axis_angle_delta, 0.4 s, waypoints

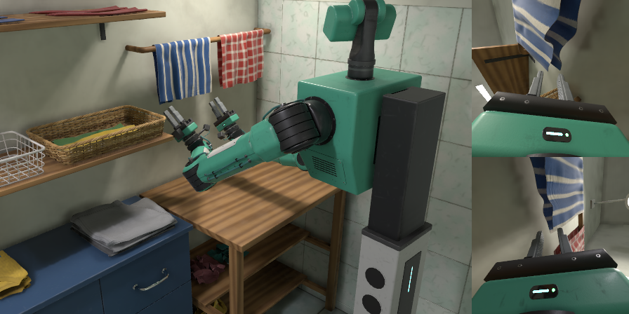R 838 -83 360, 59 20 79, -79 -9 61, 30. L 813 166 374, 56 33 76, 79 8 -61, 30. Base. Camera -685 1104 894, 70 -60 -38, -65 -76 0

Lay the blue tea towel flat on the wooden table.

right position: 1.4 0.0 2.6; rotation: 0.74 -0.27 -0.61 1.6
left position: 1.3 1.1 2.8; rotation: 0.34 -0.94 -0.08 1.0
base: 0.0 0.0 0.0
